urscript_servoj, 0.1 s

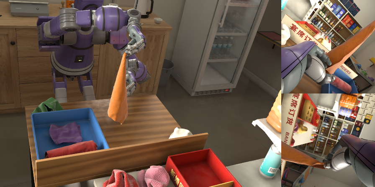R joints 156 -7 -92 72 51 -97 11, 599 64 426, 53 -76 -38, 82 57 0, 0, tips 14 43 124, 21 51 126, 4 48 125, -13 47 122. L joints 49 36 -17 136 26 -53 103, 527 76 203, 41 -88 -23, -91 -42 0, 26, tips 15 -26 125, 21 -68 125, 4 -68 125, -12 -68 122. Torso joints 340. Base. Camera 1634 -404 927, -75 41 -52, 39 91 16
servoj([2.7302, -0.1169, -1.6112, 1.2501, 0.8921, -1.6845, 0.1880]) # right
rq_move(255) # right
set_thumb([0.014, 0.043, 0.124]) # right
set_index([0.021, 0.051, 0.126]) # right
set_middle([0.004, 0.048, 0.125]) # right
set_ring([-0.013, 0.047, 0.122]) # right
servoj([0.8503, 0.6309, -0.3001, 2.3766, 0.4514, -0.9323, 1.8057]) # left
rq_move(185) # left
set_thumb([0.015, -0.026, 0.125]) # left
set_index([0.021, -0.068, 0.125]) # left
set_middle([0.004, -0.068, 0.125]) # left
set_ring([-0.012, -0.068, 0.122]) # left
set_torso([0.340])
set_base([0.000, 0.000, 0.0000])

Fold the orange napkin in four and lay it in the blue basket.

set_thumb([0.017, 0.061, 0.117]) # right
set_index([0.020, 0.038, 0.120]) # right
set_middle([0.005, 0.043, 0.122]) # right
set_ring([-0.013, 0.048, 0.122]) # right
servoj([0.8633, 0.6214, -0.3090, 2.3592, 0.4492, -0.9305, 1.7998]) # left
rq_move(184) # left
set_thumb([0.015, -0.025, 0.125]) # left
set_middle([0.004, -0.067, 0.125]) # left
